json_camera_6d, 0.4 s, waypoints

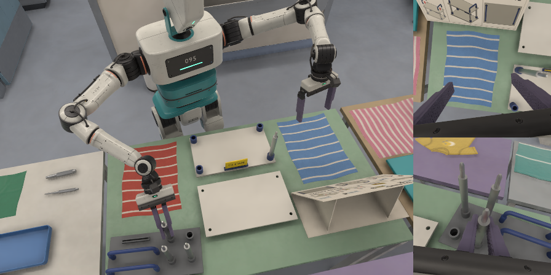R -139 342 1006, 27 95 14, -95 29 -14, 19. L 429 -102 1133, 13 69 71, -90 38 -21, 128. Base. Camera 1142, -5 -58 -81
{"right": {"position": [-0.139, 0.342, 1.006], "rotation": [0.176, 0.093, -0.980, -0.947, 0.289, -0.142], "gripper": 0.019}, "left": {"position": [0.429, -0.102, 1.133], "rotation": [0.419, 0.609, -0.673, -0.899, 0.384, -0.212], "gripper": 0.128}, "base": [0.000, 0.000, 0.000]}

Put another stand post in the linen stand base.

{"right": {"position": [-0.141, 0.330, 0.989], "rotation": [0.176, 0.093, -0.980, -0.947, 0.288, -0.143], "gripper": 0.000}, "left": {"position": [0.429, -0.102, 1.133], "rotation": [0.419, 0.609, -0.674, -0.899, 0.384, -0.212], "gripper": 0.128}, "base": [0.000, 0.000, 0.000]}
